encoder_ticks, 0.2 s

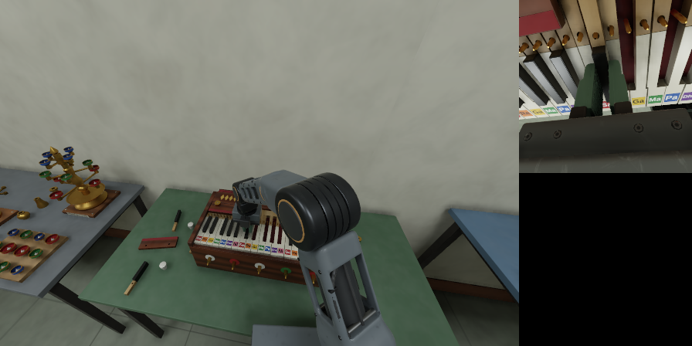R joints -30 31 100 0 49 37, 466 235 185, 0 0 -100, -11 -99 0, 11. Torso joints 472. Base. Camera 26 171 792, 78 4 -62, 5 -100 0
1707,2397,3189,2047,2605,2465,11,472,0,0,2048

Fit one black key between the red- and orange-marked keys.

1706,2403,3191,2047,2597,2465,0,472,0,0,2048
